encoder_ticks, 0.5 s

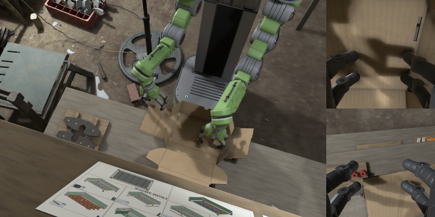R joints 10 -15 72 61 73 -146 -34, 507 -215 14, 12 22 -97, 2 97 23, 64, tips 18 -40 147, 18 40 147, -18 40 147, -18 -40 147. L joints -12 15 56 41 48 -133 -31, 606 91 19, 11 -1 -99, 3 100 -1, 63, tips 18 40 146, 18 -40 146, -18 -40 146, -18 40 146. Torso joints 641. Base. Camera 1056 28 1400, -36 -13 -92, -31 95 -2
2166,1875,2862,2737,2884,388,1665,64,18,-40,147,18,40,147,-18,40,147,-18,-40,147,1915,2214,2684,2511,2600,533,1696,63,18,40,146,18,-40,146,-18,-40,146,-18,40,146,641,0,0,2048

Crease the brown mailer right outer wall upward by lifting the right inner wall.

2151,1864,2891,2725,2914,400,1691,64,18,-40,147,18,40,147,-18,40,147,-18,-40,147,1913,2207,2669,2522,2584,554,1685,82,18,44,147,18,-55,147,-18,-40,147,-18,40,146,640,0,0,2048
